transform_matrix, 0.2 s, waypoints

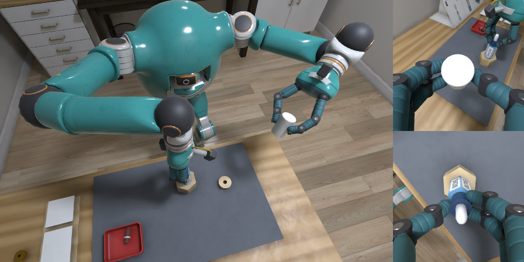R 520 -149 968, 0 0 -100, 84 -54 0, 15, tips 0 -16 144, 12 17 146, -12 16 146. L 551 102 1096, 35 -79 -51, -92 -40 0, 25, tips 0 22 145, 12 -20 146, -12 -21 146. Base. Camera 744 -187 1496, -52 18 -84, 35 94 -1
right matrix: 0.543 0.840 0.003 0.520 0.840 -0.543 -0.004 -0.149 -0.002 0.005 -1.000 0.968; gripper: 0.015; thumb: 0.000 -0.016 0.144; index: 0.012 0.017 0.146; middle: -0.012 0.016 0.146
left matrix: 0.202 -0.916 0.346 0.551 -0.468 -0.401 -0.788 0.102 0.860 -0.003 -0.510 1.096; gripper: 0.025; thumb: 0.000 0.022 0.145; index: 0.012 -0.020 0.146; middle: -0.012 -0.021 0.146
base: 0.000 0.000 0.000

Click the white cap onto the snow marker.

right matrix: 0.865 0.502 0.005 0.521 0.502 -0.865 0.003 -0.148 0.006 0.000 -1.000 0.968; gripper: 0.000; thumb: 0.000 0.007 0.133; index: 0.012 -0.003 0.138; middle: -0.012 -0.003 0.138
left matrix: 0.202 -0.916 0.346 0.551 -0.468 -0.401 -0.787 0.102 0.860 -0.003 -0.510 1.096; gripper: 0.010; thumb: 0.000 -0.002 0.135; index: 0.012 0.001 0.138; middle: -0.012 -0.002 0.140
